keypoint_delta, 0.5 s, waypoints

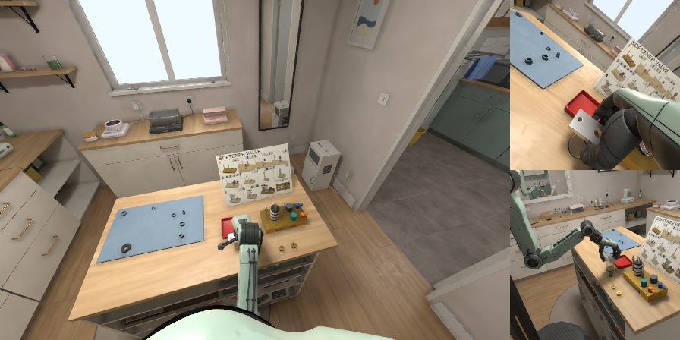R -76 776 415, 0 100 0, -25 0 97, 54, tips 21 19 149, 27 91 151, 5 92 150, -16 85 145. Camera 860, -1 67 75, 100 1 0

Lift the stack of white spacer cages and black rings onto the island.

R545422535504500486498500511t499495500i500508500m500507500r500514500
